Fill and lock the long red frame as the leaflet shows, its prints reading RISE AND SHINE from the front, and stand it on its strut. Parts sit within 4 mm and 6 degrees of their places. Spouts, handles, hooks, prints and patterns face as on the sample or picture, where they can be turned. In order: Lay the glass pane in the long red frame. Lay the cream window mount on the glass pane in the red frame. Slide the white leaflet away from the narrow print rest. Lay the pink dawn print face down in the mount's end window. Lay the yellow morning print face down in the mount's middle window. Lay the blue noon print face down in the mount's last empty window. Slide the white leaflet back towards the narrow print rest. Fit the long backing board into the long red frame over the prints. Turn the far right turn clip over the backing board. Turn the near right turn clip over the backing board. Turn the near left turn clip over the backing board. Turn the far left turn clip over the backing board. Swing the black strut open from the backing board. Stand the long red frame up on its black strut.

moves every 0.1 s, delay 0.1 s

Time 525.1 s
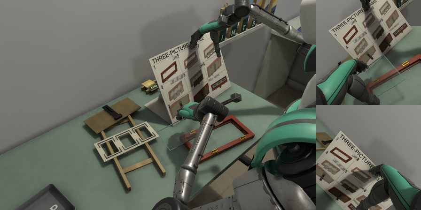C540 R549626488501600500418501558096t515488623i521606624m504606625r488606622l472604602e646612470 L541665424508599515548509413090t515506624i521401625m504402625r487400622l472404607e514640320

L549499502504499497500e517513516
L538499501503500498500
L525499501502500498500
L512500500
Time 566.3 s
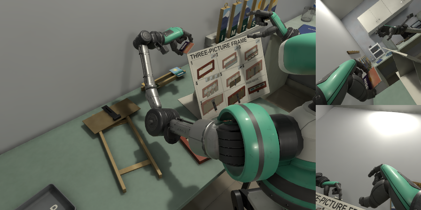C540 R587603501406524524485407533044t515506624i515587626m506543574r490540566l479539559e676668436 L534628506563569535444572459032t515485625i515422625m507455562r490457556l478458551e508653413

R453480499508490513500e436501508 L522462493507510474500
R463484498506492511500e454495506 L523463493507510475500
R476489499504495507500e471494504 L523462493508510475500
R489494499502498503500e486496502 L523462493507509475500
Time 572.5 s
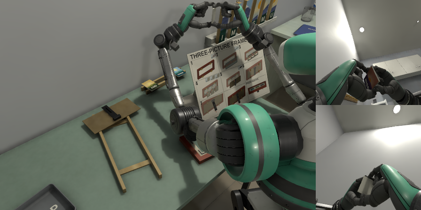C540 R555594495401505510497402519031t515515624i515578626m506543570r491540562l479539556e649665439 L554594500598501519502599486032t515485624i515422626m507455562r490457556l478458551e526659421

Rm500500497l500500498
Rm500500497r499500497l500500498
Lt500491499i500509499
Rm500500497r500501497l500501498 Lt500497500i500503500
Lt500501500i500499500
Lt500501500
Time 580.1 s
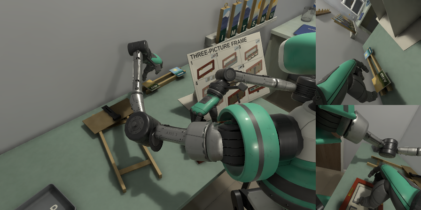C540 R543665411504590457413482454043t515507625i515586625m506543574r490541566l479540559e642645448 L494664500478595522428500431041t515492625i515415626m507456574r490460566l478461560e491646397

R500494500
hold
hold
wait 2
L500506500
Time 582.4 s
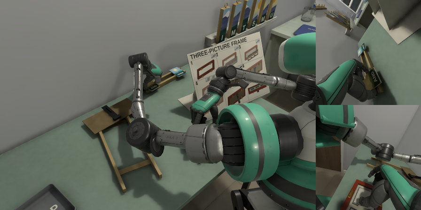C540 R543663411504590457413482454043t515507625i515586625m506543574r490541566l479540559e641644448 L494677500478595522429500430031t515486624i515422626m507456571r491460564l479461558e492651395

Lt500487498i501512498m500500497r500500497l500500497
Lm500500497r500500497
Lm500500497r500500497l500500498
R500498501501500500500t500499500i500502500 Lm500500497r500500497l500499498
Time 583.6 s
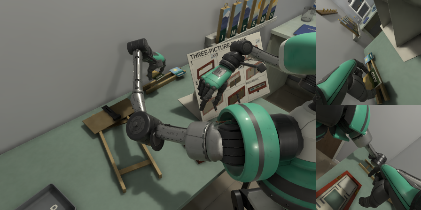C540 R548643432474596492432476431045t515506625i515588625m506543574r490541566l479540559e650635452 L502657497500599514432510427032t515485624i515422625m507455563r490459557l478458551e492645400

R510466533518490518500 L527459497489496474500
R510465533519490518500 L527458497490496474500
R511467533519491518500 L527460496490497474500
R510467534518491518500 L527459496490497474500
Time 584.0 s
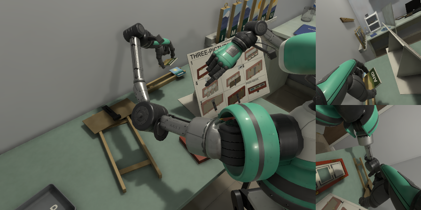C540 R551627448449585512449481416045t515506625i515588625m506543574r490541566l479540559e655633453 L516639495538593499443523421032t515485624i515422625m507455562r490457556l478458551e497641408

R510467535518491518500 L527460496489496474500e505495509
R510467534519491518500 L527461496489496474500
R510467534519491518500 L527461496490497474500
R509467534519491518500e503494501 L528461496490497474500
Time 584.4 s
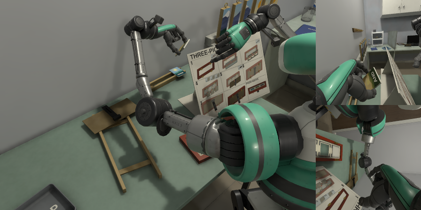C540 R555612463426563524465494407045t515506625i515588625m506543574r490541566l479540559e657631453 L529620493570570489457529414032t515485624i515422625m507455562r490457556l478458551e499640411

R509468535519491518500e500492501 L528462496489496474500
R509468536519491518500e496492500 L528462495489496474500
R508468534519491518500e493491500 L528463495490497474500
R508471531517492517500e491490501 L527466495491497476500
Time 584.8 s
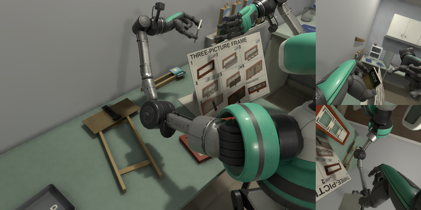C540 R558597479409533526477514404045t515506625i515588625m506543574r490541566l479540559e656628454 L542602491592536484473528408032t515485624i515422625m507455562r490457556l478458551e503646412

R506478525513494513500e492490500 L521474496493497481500
R504485517509496509500e494491500 L514482497495498487500
R501492508505498505500 L507490498497499493500
R500497502
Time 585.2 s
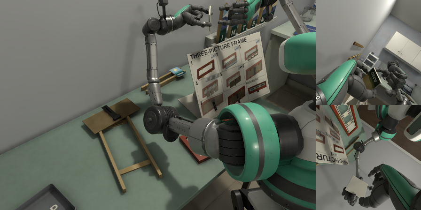C540 R560589487404516522482525405045t515506625i515588625m506543574r490541566l479540559e653624454 L549593490598515485482525405032t515485624i515422625m507455562r490457556l478458551e505650412

hold
hold
R493499500501500499500
R485498501
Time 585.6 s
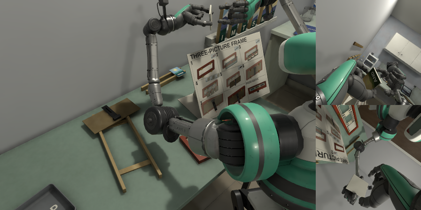C540 R559589487404516523482525405045t515506625i515588625m506543574r490541566l479540559e652623454 L549593490598514485482525405032t515485624i515422625m507455562r490457556l478458551e505650412

R482499502501500499500
R483500502501500499500
R487500502
R491500502
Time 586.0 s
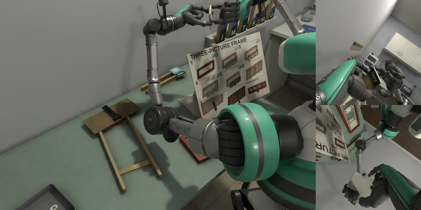C540 R552589488404517522483527405045t515506625i515588625m506543574r490541566l479540559e646619453 L549593490598514485482525405032t515485624i515422625m507455562r490457556l478458551e505650412

R496501501
hold
hold
Rt500502500i500497500
Rt500507500i500492500
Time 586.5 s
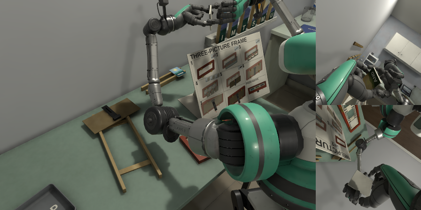C540 R551589489404517523482527405044t515506625i515587625m506543574r490541566l479540559e645619452 L549593490598515485482525405032t515485624i515422625m507455562r490457556l478458551e505650412

Rt500511500i500488500
Rt500510500i500490500
Rt500508500i500495500
Rt500500499
Rt501505499i501493499m500500498r500500498l500500499
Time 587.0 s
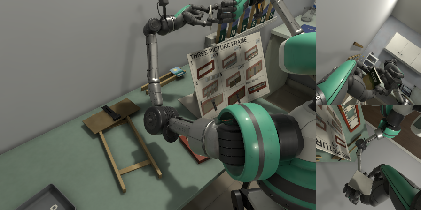C540 R551589489404517523482527405032t515514625i515578626m506543574r490541566l479540559e645619452 L549593490598515485482525405032t515486624i515422625m507455562r490457556l478458551e505650412

Rt501509499i501488498m500500497r500500497l500500497
Rm500500497
Rt500512499i501487498m500500497r500500497l501500498
Rm500500497r500500497l501501498
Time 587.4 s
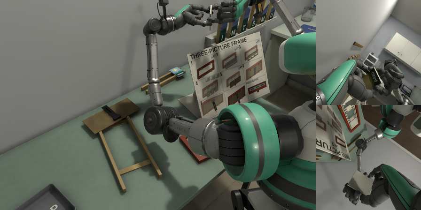C540 R551589489404517523482527405032t515513624i515577625m506543571r490541563l479540556e645619452 L549593490598515485482525405032t515485625i515422625m507455562r490457556l478458551e505650412

Rt500512499m500500497l501501498
Rm500500497r500500497l500500498
Rt500509499i500491499l500500499
Rt500503500i500497500m500500501r500500501
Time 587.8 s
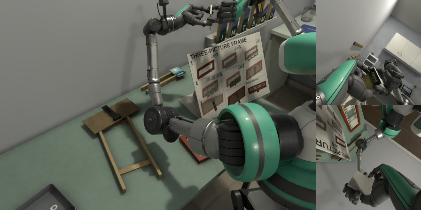C540 R551589489404516523482527405031t515514624i515577625m506544567r490540560l479540554e645619452 L549593490598515486482525405032t515485625i515422625m507455562r490457556l478458551e505650412

Rt500499500i500501500l500500501
Rt500498500
Rt500498500i500501500
Rt500498500i500502500
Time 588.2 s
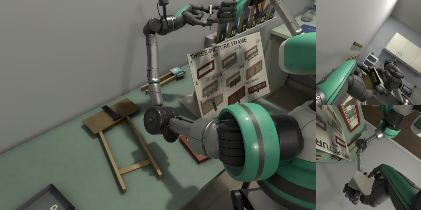C540 R551589489404517523482527405034t515512624i515579625m506543569r490540561l479540555e645619452 L549593490598515485482525405032t515485625i515422625m507455562r490457556l478458551e505650412

Rt500497500i500503500
Rt500499500
Ri500502500m500500502r500500502l500500502
R501499499t500501500m500500504l501499503
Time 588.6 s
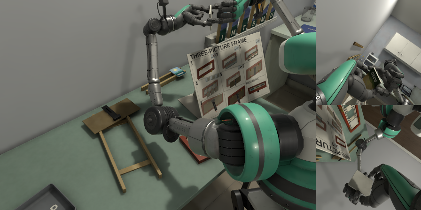C540 R551589489404517523482527405038t515510624i515582625m506543569r490540561l479540555e645619452 L549593490598515485482525405032t515485625i515422625m507455562r490457556l478458551e505650412

R502499499t500503500i500497500m500500505r500500505l500499504
R502499499t500505500i500495500
Rt500505500i500495500
Rt500499500i500495500
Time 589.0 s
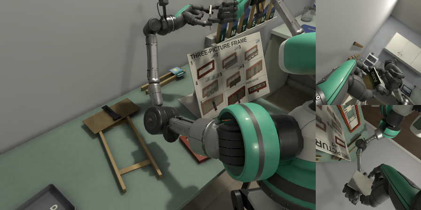C540 R551589488404517523482527405033t515513624i515579625m506543574r490540566l478539559e646619452 L549593490598515485482525405032t515485625i515422625m507455562r490457556l478458551e505650412

Rt500502500i500497500
Rt500507499i501493499m500500498r500500498l501500499
Rt500513499i501490499m500500497r500500497l501500497
Ri501490499m500500497
